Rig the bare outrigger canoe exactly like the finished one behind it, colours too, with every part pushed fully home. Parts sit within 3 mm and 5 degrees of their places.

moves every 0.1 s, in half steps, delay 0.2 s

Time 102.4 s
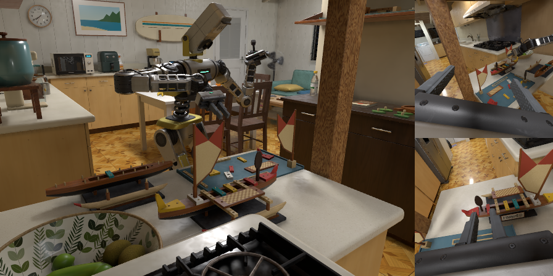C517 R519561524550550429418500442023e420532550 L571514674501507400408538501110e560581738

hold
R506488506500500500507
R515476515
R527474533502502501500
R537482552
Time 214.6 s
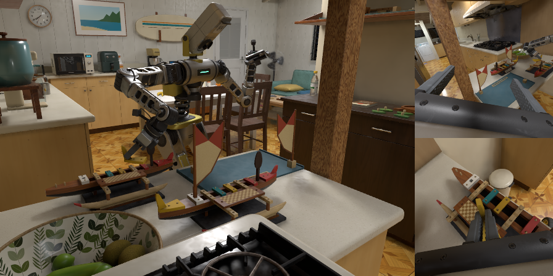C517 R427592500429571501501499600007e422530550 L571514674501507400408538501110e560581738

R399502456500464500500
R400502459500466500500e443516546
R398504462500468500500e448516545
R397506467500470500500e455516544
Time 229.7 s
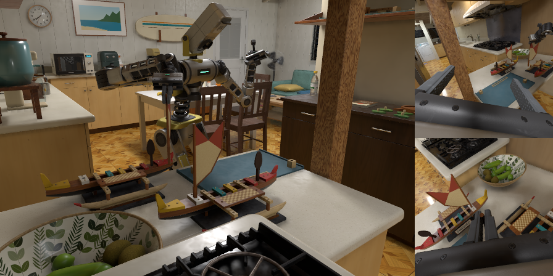C517 R464544510500557418400500500006e395531570 L571514674501507400408538501110e560581738

R416498479500538500500
R413498480500538500500
R413498480500536500500e492504514
R410498481500536500500e491504513
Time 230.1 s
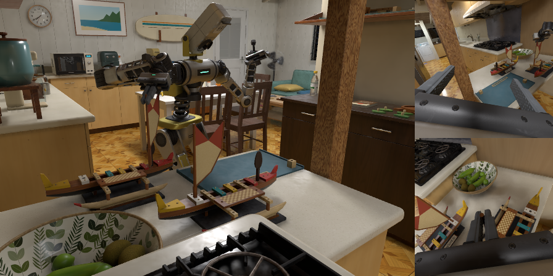C517 R446544506477557422404500529006e393530573 L571514674501507400408538501110e560581738

R406498480500538500500e489492512
R403500481500538500500e491478516
R400500482499538502500e490466518
R397502480499536502500
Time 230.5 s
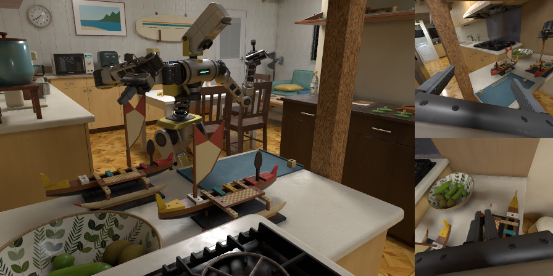C517 R426543501456558431416500554006e391530576 L571514674501507400408538501110e560581738

R397504480500534500500
R403508481500530500500
R417512484500526500500
R438516489500518500500
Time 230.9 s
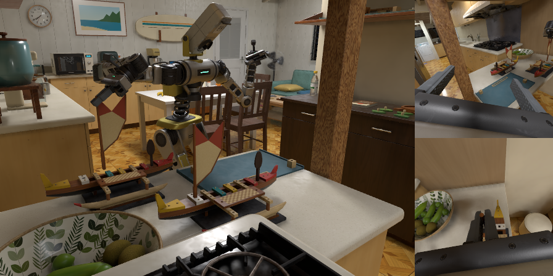C517 R404544497439558446434500575006e389525579 L571514674501507400408538501110e560581738

R461520492500508500500
R480516496
R492508498
R500502500500500500500
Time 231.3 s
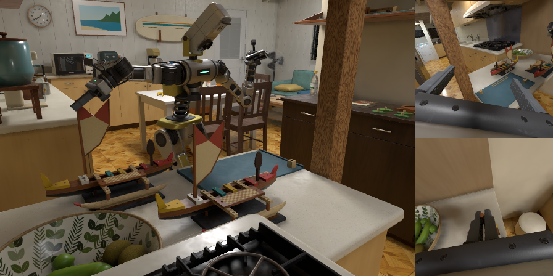C517 R390547494432558455445500583006e389524580 L571514674501507400408538501110e560581738

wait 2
R500500500
hold
R498504499
R498508499
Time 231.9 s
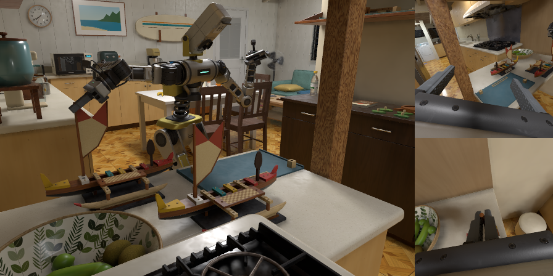C517 R389549494432558455445500583006e389524580 L571514674501507400408538501110e560581738

R498508499
hold
R500504500
R500506500
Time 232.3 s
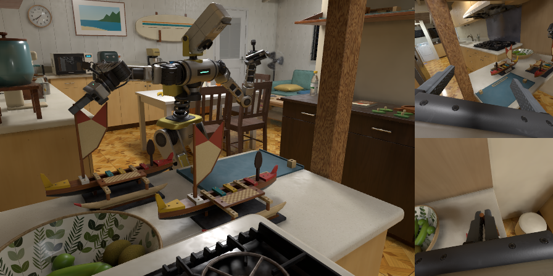C517 R388550494432558455445500583006e388524580 L571514674501507400408538501110e560581738

R500508500
R500508500
R500510500
R500512500
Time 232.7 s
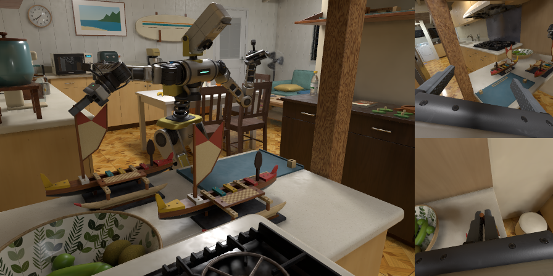C517 R388551494432558455445500583006e388524580 L571514674501507400408538501110e560581738

hold
hold
R501518498
R503526499
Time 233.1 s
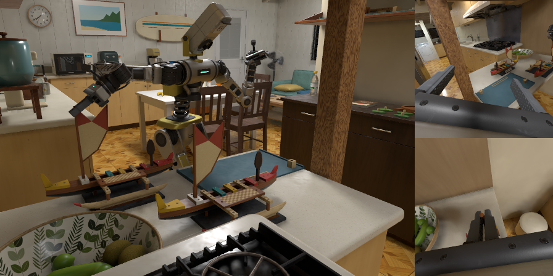C517 R388552494432557454445500583006e388524580 L571514674501506400408538501110e560581738

R503530499
R501532498504500497500
R499534497e501508498
R498534499e501508498
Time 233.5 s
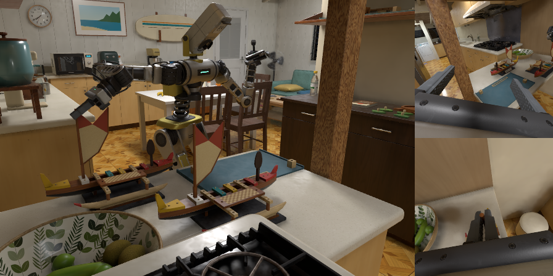C517 R389555494431556454445500583006e388524580 L572514674501506400408538501110e560581738

R500532500e501506498
R502530501505500496500e501504498
R502528501e500504500 Le492500498
hold
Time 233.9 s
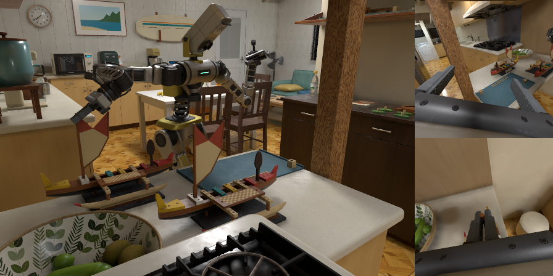C517 R389558494431556454445501584006e388525580 L572514674501506400408538501110e561581739

R500518496
R497510494504500497500
R496508495
hold
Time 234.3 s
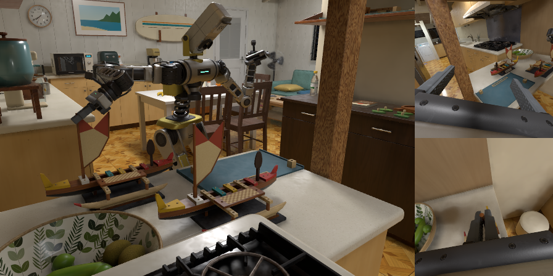C517 R389558495431557454445501584006e388525580 L572514674501506400408538501110e560581738

hold
hold
R500504500500500500516
R502498501
R504484502
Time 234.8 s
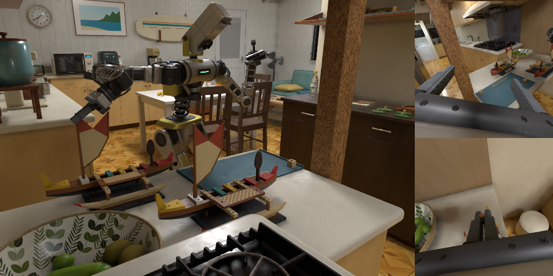C517 R389558494432557455445501584006e388526580 L571514674501506400408538501110e560581739

R508470507
R509460505
R507454499
R506462489498492504500
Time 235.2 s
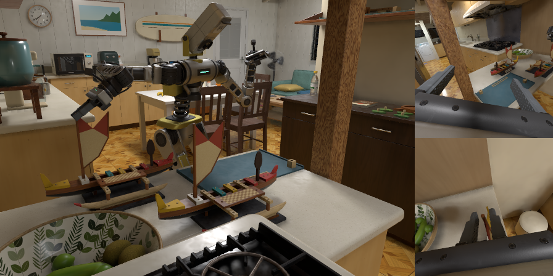C517 R390554495432557455445501584022e388525581 L571514674501507400408538501110e560581739

R502472480497484505500
R497480476494476506500e492502514
R498486474493470508500e488504523
R498490474491468509500e483506532
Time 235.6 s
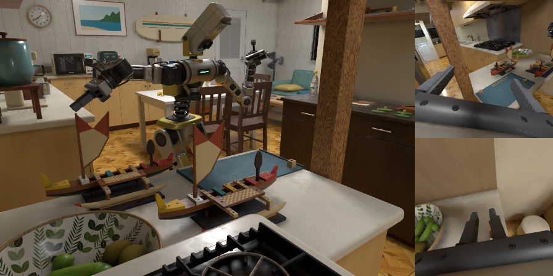C517 R391546492434555449439500579022e388524581 L571514674501507400408538501110e560581738

R499492477491466509500
R499494477491464509500
R501494478489464508500
R501494478487466507500
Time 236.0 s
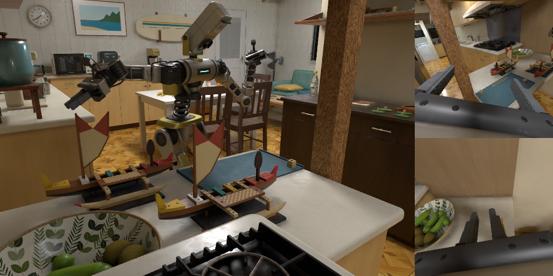C517 R390544487444549433423500564022e385525587 L571514674501507400408538501110e560581738

R500494479488466505500
R501494482488464505500
R500494484488464505500
R498494487486464504500
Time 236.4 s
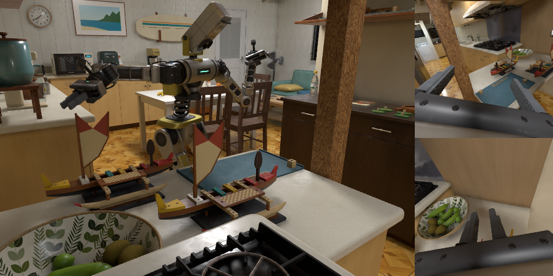C517 R390543482464539415408500539022e382526594 L571514674501507400408538501110e560581738

R498498492487464502500
R499498502488464500500
R503498511488464500500
R506498515487466499500
